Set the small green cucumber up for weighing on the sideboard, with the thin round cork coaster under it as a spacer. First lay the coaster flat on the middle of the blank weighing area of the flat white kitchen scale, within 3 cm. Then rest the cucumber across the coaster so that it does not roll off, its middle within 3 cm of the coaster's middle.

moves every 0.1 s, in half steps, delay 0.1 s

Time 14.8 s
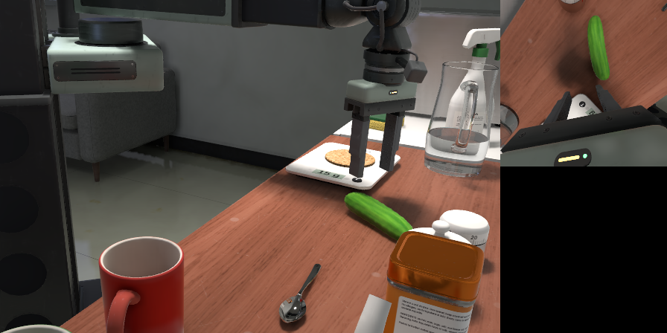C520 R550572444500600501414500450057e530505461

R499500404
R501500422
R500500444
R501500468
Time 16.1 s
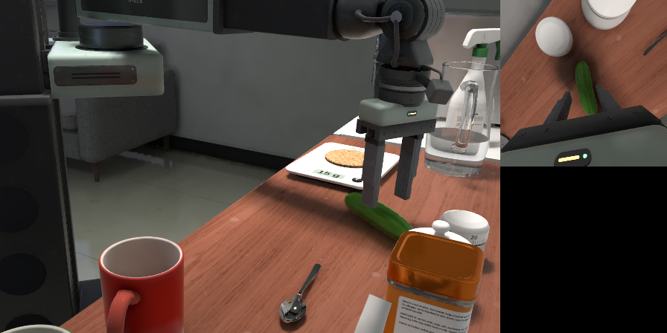C520 R551575422500600500414500450057e532507439

R500544500e498546500
R500532500e500532500
R500514500
hold
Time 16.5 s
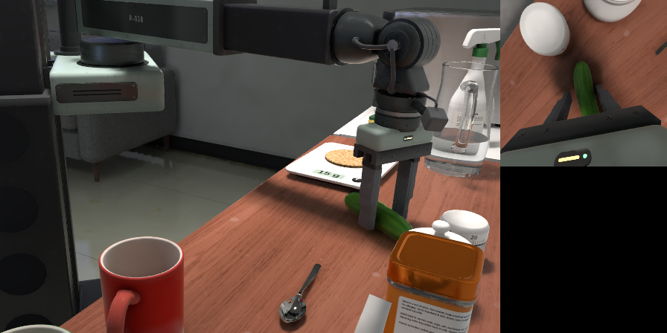C520 R550584422500600500414500450057e532516439

hold
hold
R500500500500500500497
hold
hold
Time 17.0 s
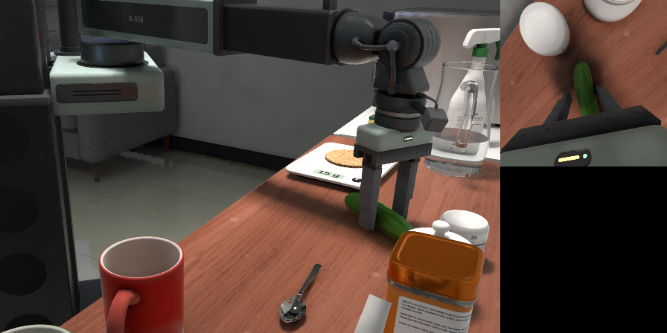C520 R551583422500600500414500450057e532516439

hold
R500500500500500500497
hold
R500500500500500500497
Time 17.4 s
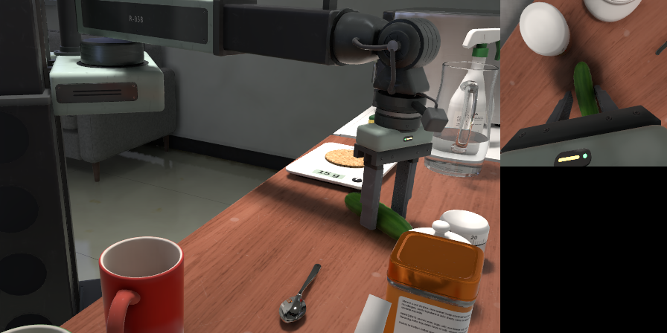C520 R551583422500600500414500450051e532516439

hold
R500500500500500500497
hold
R500500500500500500497
